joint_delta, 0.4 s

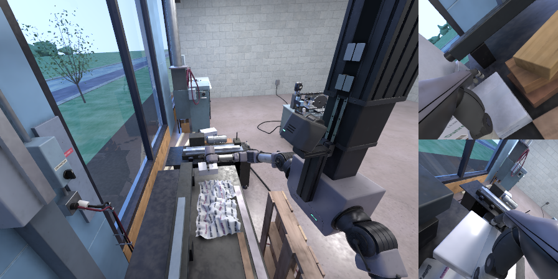R joints 6 62 82 29 -90 87, 390 -734 1009, 1 7 -100, -8 -99 -7, 96, tips 15 -13 122, 26 105 124, 5 105 126, -16 104 123, -38 96 106. L joints 9 47 94 51 -69 -6, 503 520 948, -8 1 -100, -99 14 8, 96, tips 15 38 107, 29 -131 105, 5 -132 106, -19 -133 103, -45 -125 82. Torso joints 516. Base. Camera 605 445 1922, -18 -86 -48, -97 22 -4

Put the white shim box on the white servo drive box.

R502501499501499498492t499536502i501474504m500483500r499490502l500503498 L489500500499512499500t500500500i500500500m500500499r500501500l500500500 B500500500
